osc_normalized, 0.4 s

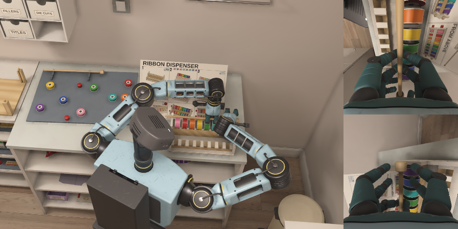R 555 -160 158, 74 4 -67, -63 -29 -72, 40, tips 19 -28 131, 19 28 131, -19 28 131, -19 -28 131. L 515 -72 148, 3 2 -100, 91 42 4, 0, tips 18 3 130, 19 -6 130, -19 -6 130, -19 3 131. Base. Camera -566 -425 1544, 57 29 -77, 48 -88 2

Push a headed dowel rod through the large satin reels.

[0.001, -0.006, -0.003, -0.011, -0.005, -0.010, 0.42, 0.000, 0.011, -0.001, 0.000, -0.010, 0.001, 0.000, -0.010, 0.000, 0.000, 0.010, 0.000, 0.000, 0.000, 0.000, 0.000, 0.000, 0.000, 0.99, 0.000, 0.000, 0.000, 0.000, 0.000, 0.000, 0.000, 0.000, 0.000, 0.000, 0.000, 0.000, 0.000, 0.000, 0.000]
